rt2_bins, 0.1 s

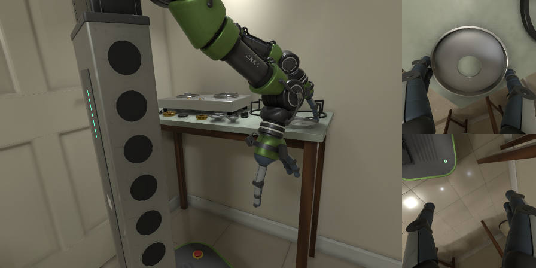R 193 -239 751, 25 0 -97, 97 0 25, 126, tips 0 -75 146, 12 74 147, -12 74 147. L 548 -69 838, -1 0 -100, 92 -39 -2, 126, tips 0 77 144, 12 -75 146, -12 -75 146. Base. Camera -250 -578 1056, 52 81 -28, 83 -56 -6

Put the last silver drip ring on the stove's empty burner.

0 128 128 128 128 128 128 0 128 128 128 128 128 128 128 128 128 128 128 130 128 128 128 16 128 124 129 128 132 128 128 132 128 128 128 128
